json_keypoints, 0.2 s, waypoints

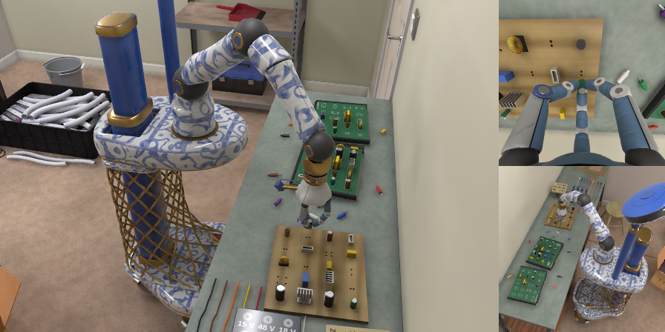R 489 -305 74, 0 0 -100, 44 90 0, 10, tips 0 -13 146, 12 7 146, -11 6 146. Base. Camera 517 -1204 940, -17 78 -61, 98 22 0
{"arm": {"points": [488.8, -305.0, 194.0, 482.1, -319.1, 74.1, 495.5, -291.8, 74.0], "thumb": [0.0, -12.9, 146.1], "index": [12.2, 6.9, 146.1], "middle": [-10.9, 6.3, 146.4]}, "base": [0.0, 0.0, 0.000]}

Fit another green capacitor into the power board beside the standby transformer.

{"arm": {"points": [487.9, -273.5, 217.8, 482.7, -282.5, 97.8, 493.1, -265.4, 97.8], "thumb": [0.0, -6.6, 143.4], "index": [3.0, 2.3, 141.5], "middle": [-1.8, 1.1, 141.7]}}
